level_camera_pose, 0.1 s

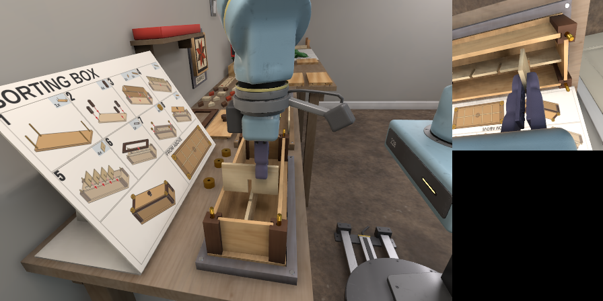R 38 186 301, 0 100 0, -23 0 -97, 4. Base. Camera 297, -3 46 89, 100 7 0
R509547325500600500477500403004 B500500500

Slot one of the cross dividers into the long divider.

R510547325500600500477500403000
